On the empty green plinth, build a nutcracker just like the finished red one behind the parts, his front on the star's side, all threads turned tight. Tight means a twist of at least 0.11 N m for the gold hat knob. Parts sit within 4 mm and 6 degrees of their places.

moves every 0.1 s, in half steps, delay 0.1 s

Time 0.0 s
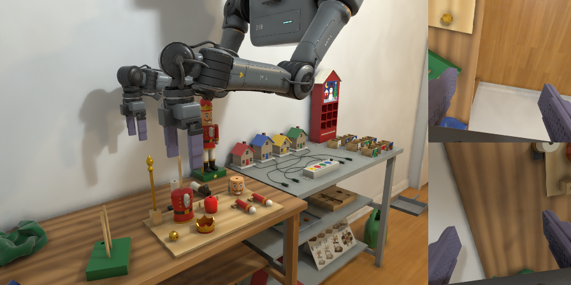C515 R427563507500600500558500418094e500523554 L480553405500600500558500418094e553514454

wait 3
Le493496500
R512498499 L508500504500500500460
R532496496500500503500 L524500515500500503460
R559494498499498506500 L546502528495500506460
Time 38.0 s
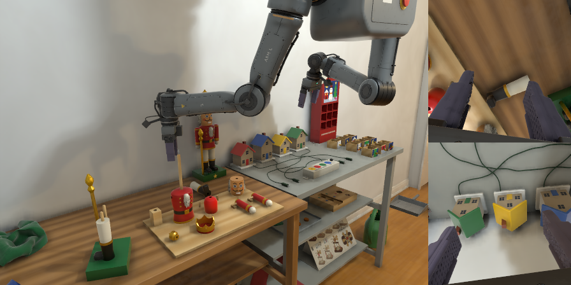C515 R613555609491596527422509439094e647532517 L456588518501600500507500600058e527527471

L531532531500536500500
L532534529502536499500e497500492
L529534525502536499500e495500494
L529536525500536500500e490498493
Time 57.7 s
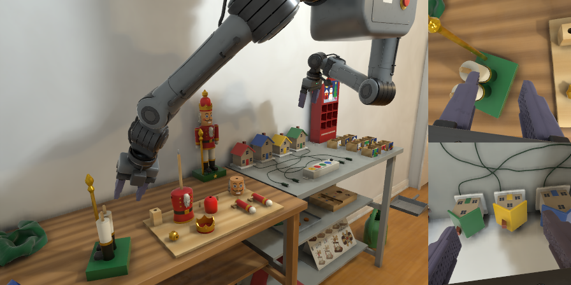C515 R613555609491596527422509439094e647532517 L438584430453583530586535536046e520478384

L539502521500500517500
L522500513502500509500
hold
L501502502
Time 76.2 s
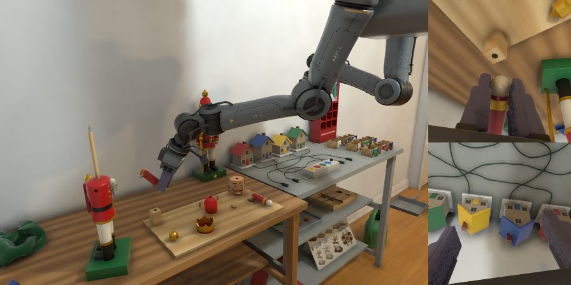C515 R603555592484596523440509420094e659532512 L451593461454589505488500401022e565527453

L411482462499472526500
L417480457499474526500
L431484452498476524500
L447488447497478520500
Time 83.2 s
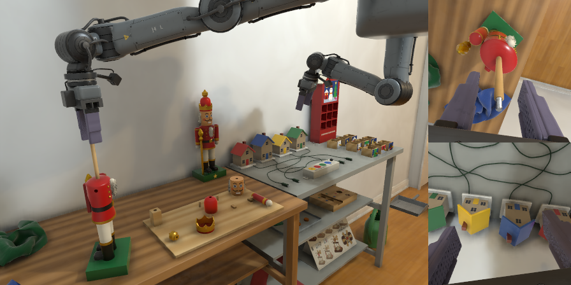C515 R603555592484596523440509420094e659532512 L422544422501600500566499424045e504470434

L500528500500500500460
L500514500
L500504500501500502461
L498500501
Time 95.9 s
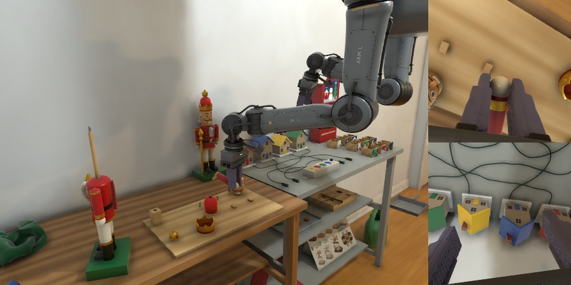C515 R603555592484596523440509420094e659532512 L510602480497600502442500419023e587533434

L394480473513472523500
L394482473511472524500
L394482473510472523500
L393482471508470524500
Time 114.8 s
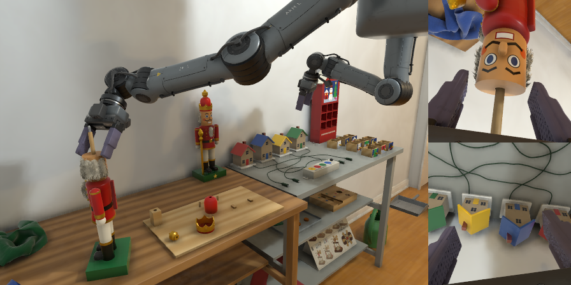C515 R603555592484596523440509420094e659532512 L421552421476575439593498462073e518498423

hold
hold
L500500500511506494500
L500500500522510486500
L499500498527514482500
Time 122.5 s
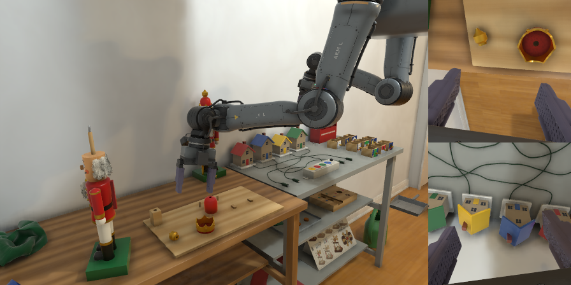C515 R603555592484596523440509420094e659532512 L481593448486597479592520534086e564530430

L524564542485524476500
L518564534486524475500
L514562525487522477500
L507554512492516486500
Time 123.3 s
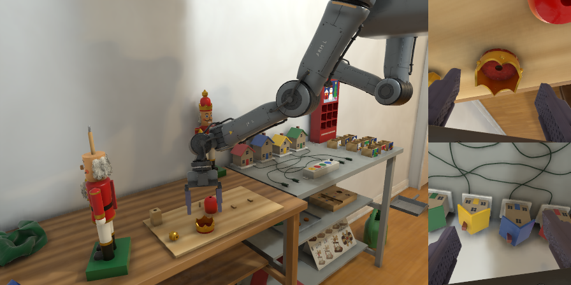C515 R603555592484596523440509420094e659532512 L486615457503594466600500509086e555525446

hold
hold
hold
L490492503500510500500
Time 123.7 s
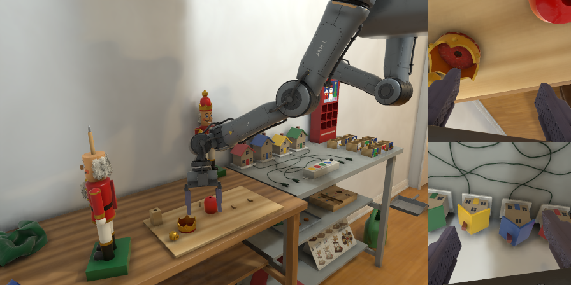C515 R603555592484596523440509420094e659532512 L486615457503594466600500509086e555525446

L480484507500520500500
L473484508500528500500
L475490507500532500500
L474494505500534500500
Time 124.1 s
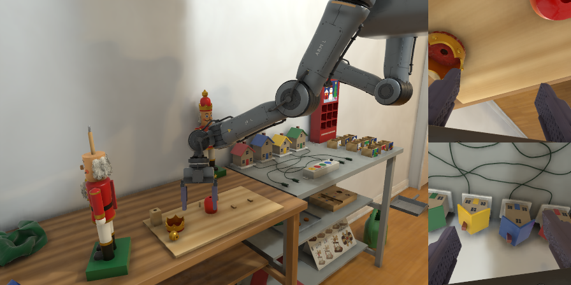C515 R603555592484596523440509420094e659532512 L482612459497594466600500492086e554525445

L472496503500534500500
L471500502500534500500
L476506501500534500500
L480514497500530500500
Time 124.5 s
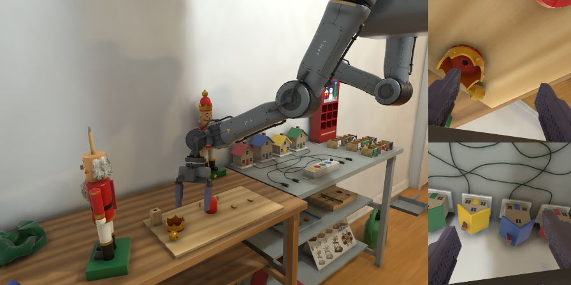C515 R603555592484596523440509420094e659532512 L476612459488594467594500467086e554526442

L486520495500522500500
L493514498502512499500
hold
hold
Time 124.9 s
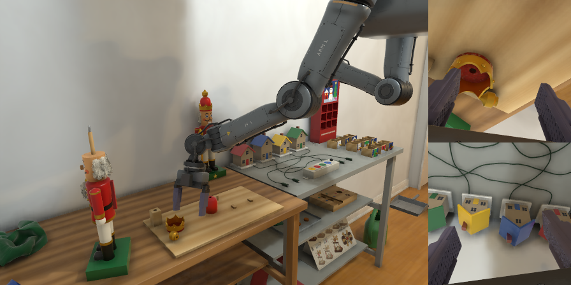C515 R603555592484596523440509420094e659532512 L474615459485594470589499454086e554526441

hold
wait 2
L487492502500510500483
L475484507500518500500
L466484505501524502500
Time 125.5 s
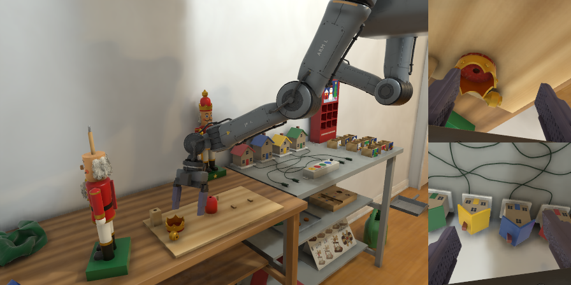C515 R603555592484596523440509420094e659532512 L472614459483594471586500450086e554526441

L465492504501528502500
L472508499500526500500
L479518499500520500500
L489514498500510500500
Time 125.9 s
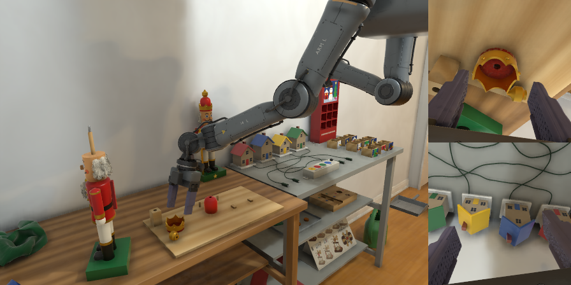C515 R603555592484596523440509420094e659532512 L465613460478594474575500434069e551525440

hold
hold
L496514495
L494528492
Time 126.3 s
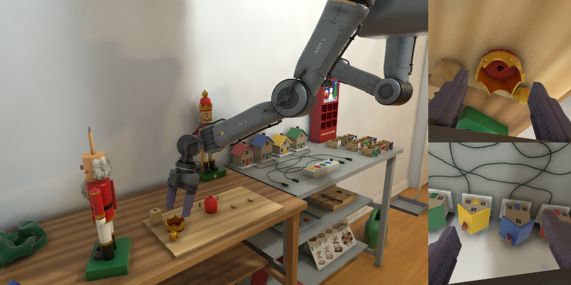C515 R603555592484596523440509420094e659532512 L464615459477594475574500432069e550525440

L490536490
L489540488500500500460
L490534490500500500460
L495522494501502502460
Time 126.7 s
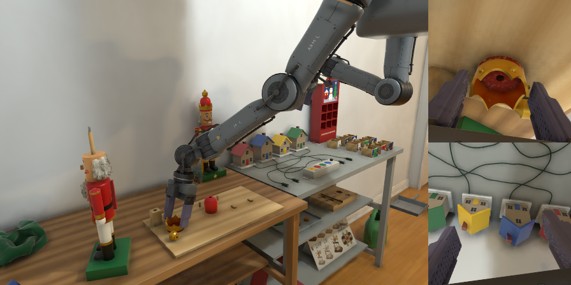C515 R603555592484596523440509420094e659532512 L462623457477594475574500432069e544521444

L498512497
L502506499500500500460
L502504499500500500490
L502504499500500500490
L502504499500500500490
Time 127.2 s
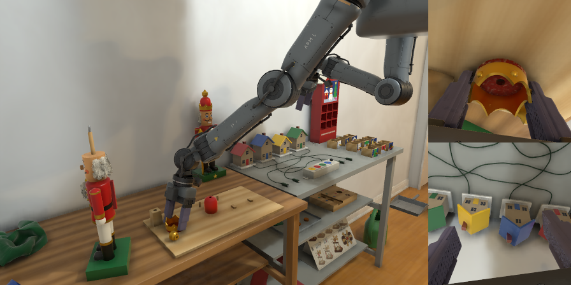C515 R603555592484596523440509420094e659532512 L461625457476594475573501432060e542519445

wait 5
L502482499
L500454497500502500500e538530461
L496428495500508500500e545532446
L492408493500514500500e538526441
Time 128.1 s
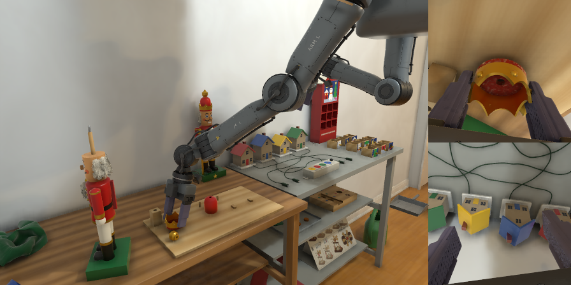C515 R603555592484596523440509420094e659532512 L461620456476594475573501432060e546522441

L488398491500518500500e529518443
L482394486500522500500e517510447
L477392483499524498500
L474392479499524498500
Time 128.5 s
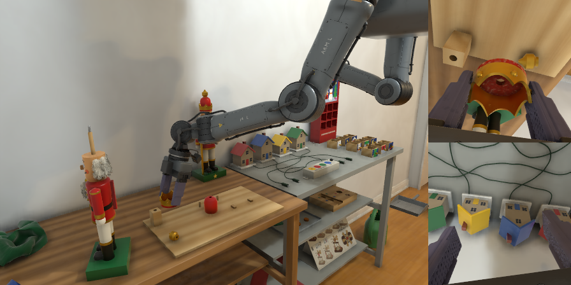C515 R603555592484596523440509420094e659532512 L459599454473594479563501423060e553526429

L473396478500524500500
L472400476500524500500
L468400474500524500500
L464400472500524500500
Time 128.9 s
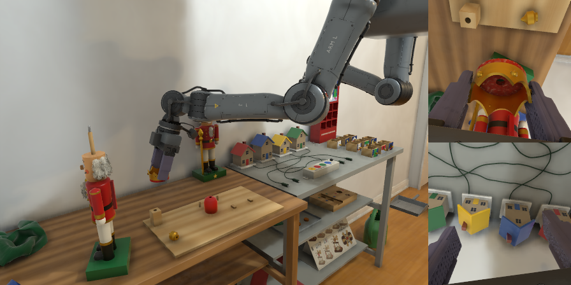C515 R603555592484596523440509420094e659532512 L453576450470594484548501412060e553526423

L463402471500524500500
L460404467500524500500
L458406464498522501500
L455410461498522501500
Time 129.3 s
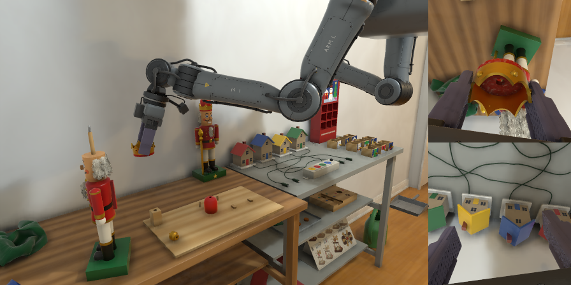C515 R603555592484596523440509420094e659532512 L445554443467594490530501405060e548524425

L451414459500524500500
L449416459500524500500
L445422454500522500500
L444432450500522500500
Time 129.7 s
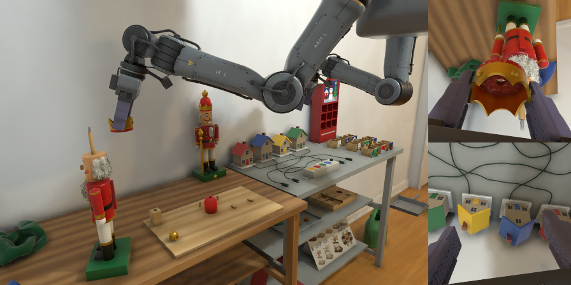C515 R603555592484596523440509420094e659532512 L435535434466594496513501401060e537518429

L447454453500520500500
L450480457500516500500
L468512471498510501500
L485528486500506503500
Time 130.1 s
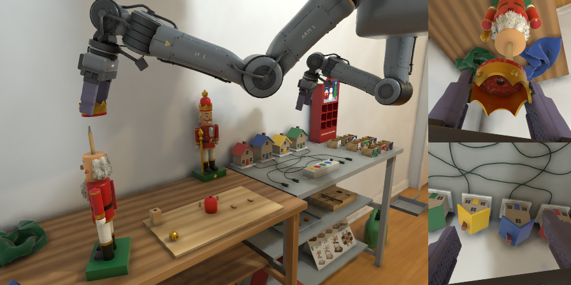C515 R603555592484596523440509420094e659532512 L423524424466594502498501400060e525507429

L496526495
hold
hold
hold
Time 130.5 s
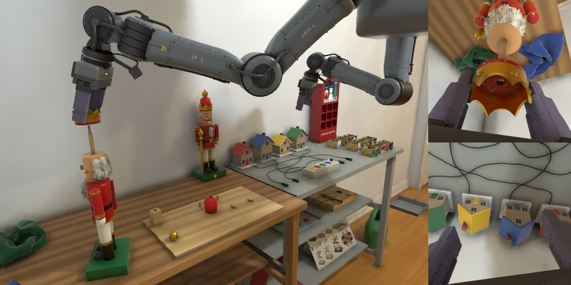C515 R603555592484596523440509420094e659532512 L421529422465594503495501400060e525507428

L501506502499502498500
L501514502
L501516502500500497500
L501516502
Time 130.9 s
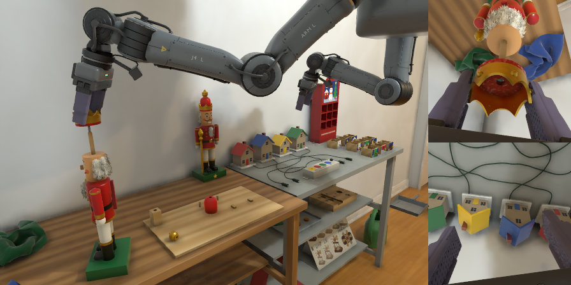C515 R603555592484596523440509420094e659532512 L421530422466594502494500400060e525507428

L498514501500500500500
L500514500
L500510500
hold
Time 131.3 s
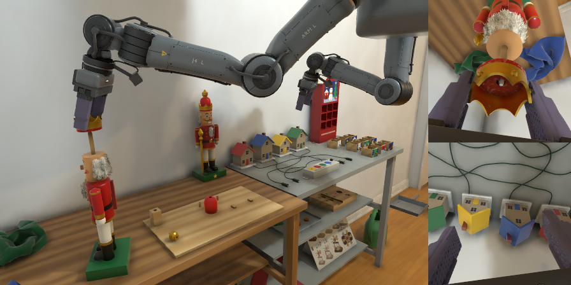C515 R603555592484596523440509420094e659532512 L421533422466594502494500400060e526508428

hold
hold
L500518500
L500538500
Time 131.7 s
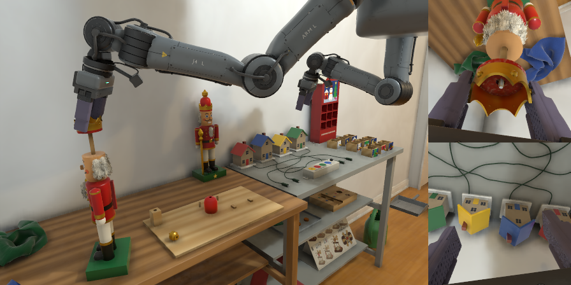C515 R603555592484596523440509420094e659532512 L421534422466594502494500400060e526508428

L502554499
L500556500
L500548500
L500534500500500500518
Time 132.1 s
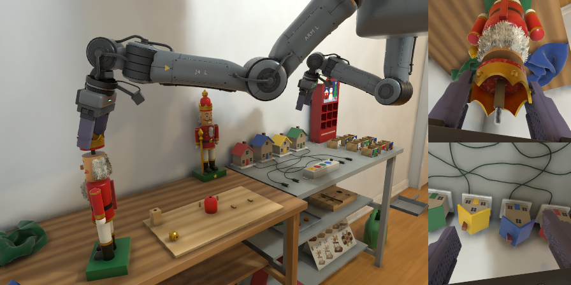C515 R603555592484596523440509420094e659532512 L421545422466594502494500400060e528510427

L500518500
hold
hold
hold
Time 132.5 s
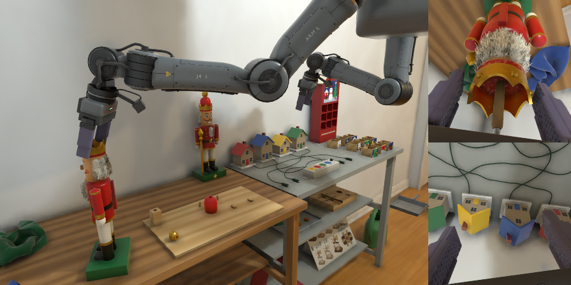C515 R603555592484596523440509420094e659532512 L421549422466594502494501400078e529511426

hold
L507480500
L518458501500500500496
L532442506
L548444514500504500500
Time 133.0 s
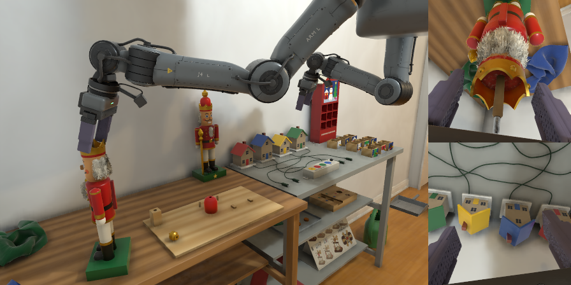C515 R603555592484596523440509420094e659532512 L423544422466594502494500400078e529512427

L563478530500508500500
L573520547500514500500
L577546555499516498500
L572554556499516498500
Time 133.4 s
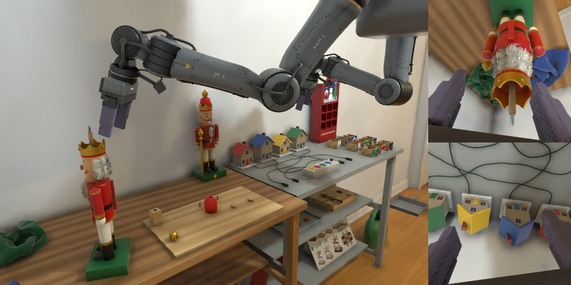C515 R603555592484596523440509420094e659532512 L436539429466594505488500401074e539519433

L570558555500518500500
L570560555502518499500
L568562554502516499500
L565562553500516500500
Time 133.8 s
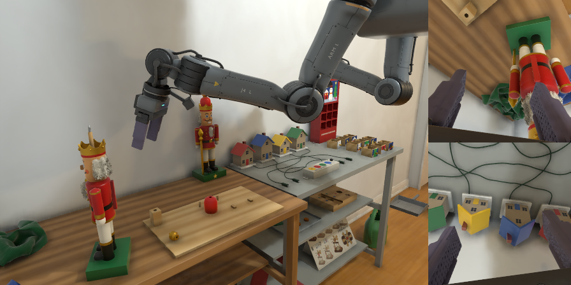C515 R603555592484596523440509420094e659532512 L451552441467594509475500403074e555527438

L565564553500516500500
L564564552500516500500
L563564553500518500500
L563566553500518500500
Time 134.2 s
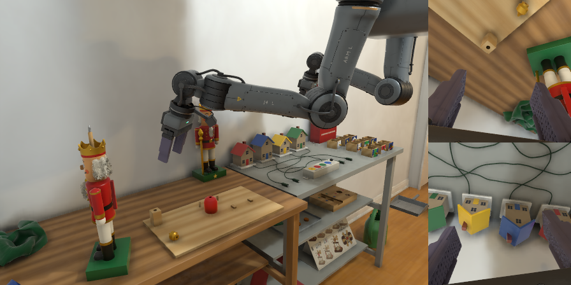C515 R603555592484596523440509420094e659532512 L466566452468594512464500407074e571531439

L563568553500516500500
L561570551500516500500
L559570551500518500500
L556572550502516499500
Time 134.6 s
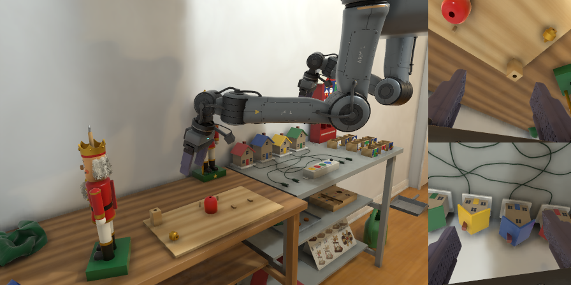C515 R603555592484596523440509420094e659532512 L479581464470594516452500412074e583533434

L550572550502516499500e517502472
L543572547500516500500e507502472
L532568539500514500500
L523562533501512502500
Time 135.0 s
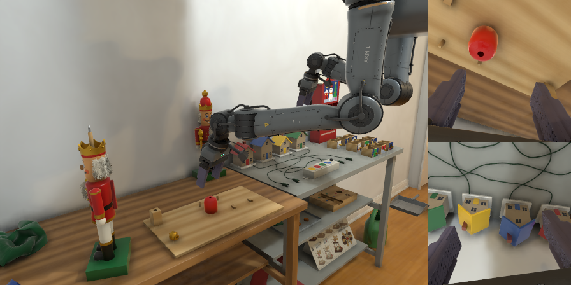C515 R603555592484596523440509420094e659532512 L491597475473594519441500419074e587533428

L510552523501508502500
L500540513500504500500
L496520508
hold
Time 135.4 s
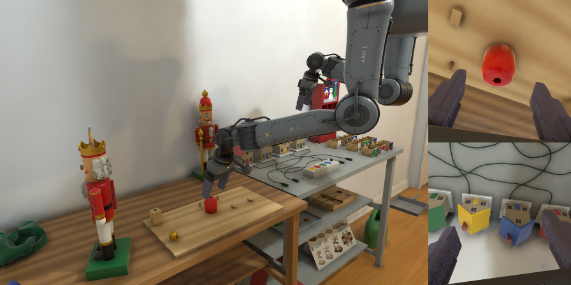C515 R603555592484596523440509420094e659532512 L493609480473594521436500423074e585533428

hold
hold
L498512504
L493526508
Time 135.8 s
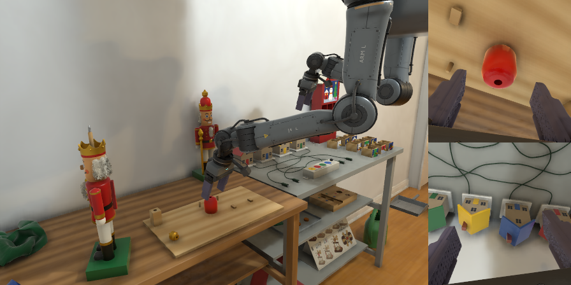C515 R603555592484596523440509420094e659532512 L493609481473594522436500423074e584533428

L489536508
L487538510500500500460
L490532507500500500460
L494522505500502500460
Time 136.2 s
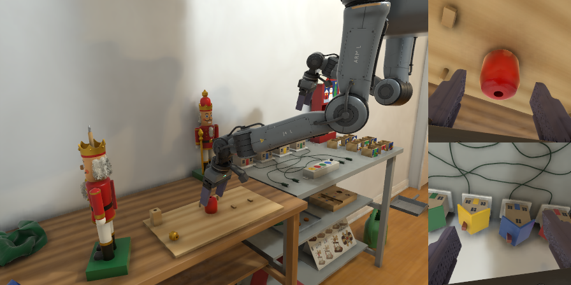C515 R603555592484596523440509420094e659532512 L491616483474594522436500423074e580533430

hold
hold
L501500502500500500460
L501500502500500500460
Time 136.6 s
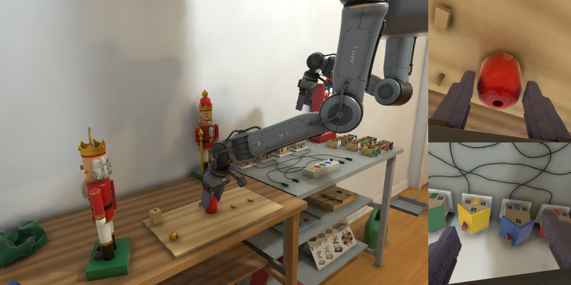C515 R603555592484596523440509420094e659532512 L490619483474594522436500423049e578533431

L501500502500500500490
L500500500502500499490
L500500500502500499490
hold
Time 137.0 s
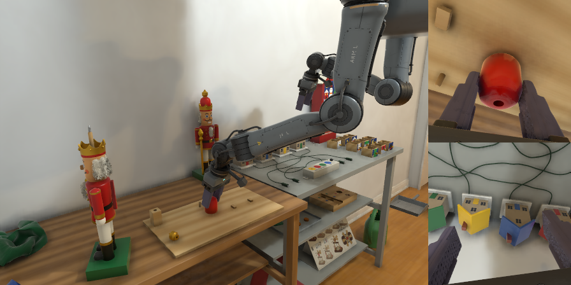C515 R603555592484596523440509420094e659532512 L490619483474594522436500423046e578533431

hold
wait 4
L501502502
hold
hold
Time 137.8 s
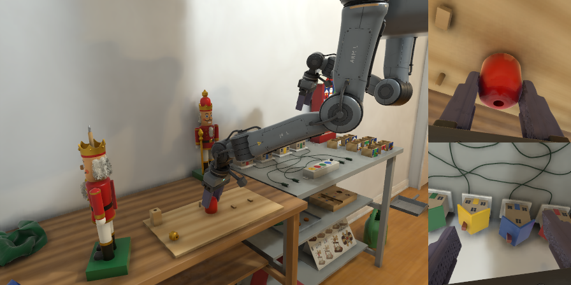C515 R603555592484596523440509420094e659532512 L490619483474594522436500423046e578533431

L501480502500500500500
L499456498500498500500
L488434491500492500500
L478420481500486500500
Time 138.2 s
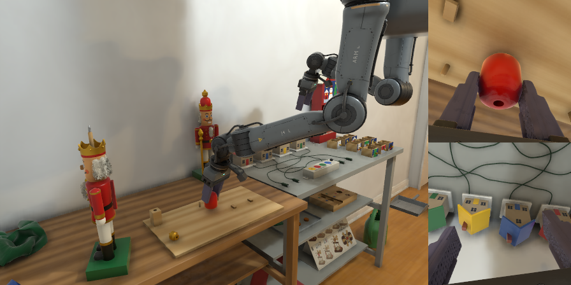C515 R603555592484596523440509420094e659532512 L490613483474594522437500422046e580533430

L467414473500480500500
L459414466500474500500
L453416461500472500500
L450418457500474500500
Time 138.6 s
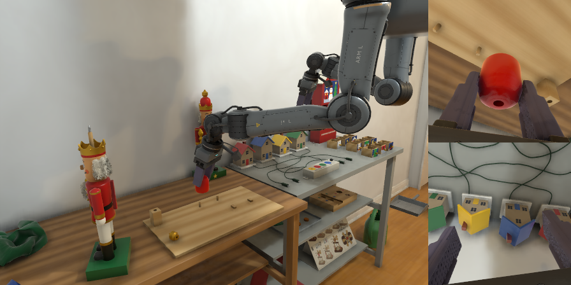C515 R603555592484596523440509420094e659532512 L483594476470594517451500413046e581533430

L449420456500474500500
L448422454500472500500
L445424454500474500500
L444426452500474500500
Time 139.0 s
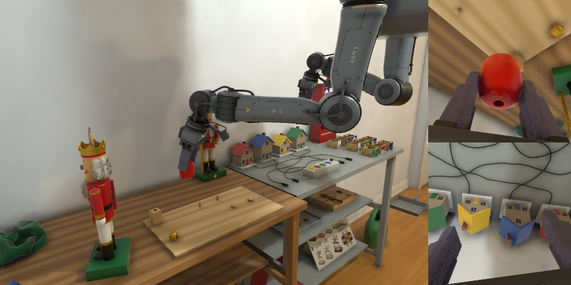C515 R603555592484596523440509420094e659532512 L471577467468594511469501405046e576533432

L445426451500474500500
L445426451500472500500
L444426452500472500500
L444426452500474500500
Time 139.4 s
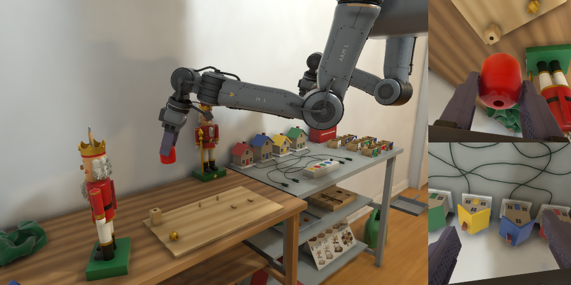C515 R603555592484596523440509420094e659532512 L459560456466594505490501401046e565531432

L444428450500474500500
L443428448498472501500
L441428449498472501500
L441430449500474500500
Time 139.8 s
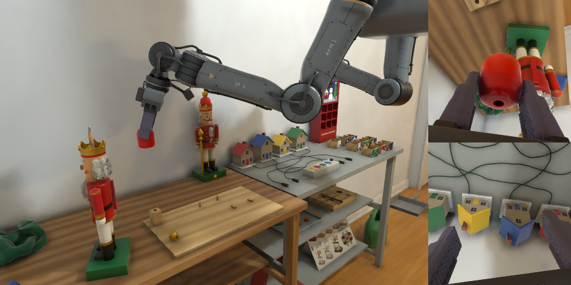C515 R603555592484596523440509420094e659532512 L447544445466594497510501401046e551526429

L441430449500474500500
L443432448500474500500
L443436448500474500500
L443444448500476500500
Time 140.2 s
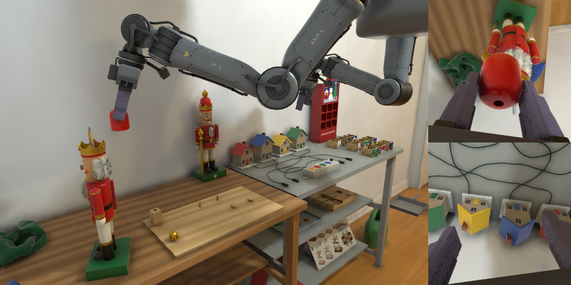C515 R603555592484596523440509420094e659532512 L434529433467594491530501405046e535517425

L447456453500478500500
L454470459498482501500
L467496470498488501500
L480516483501494502500
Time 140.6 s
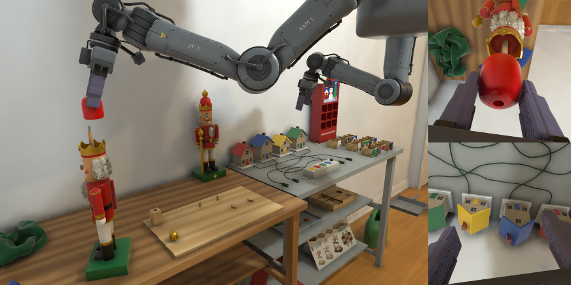C515 R603555592484596523440509420094e659532512 L423521423469594485544500410046e524506422

L490516493
hold
L500500500
hold
L501502502499500498500
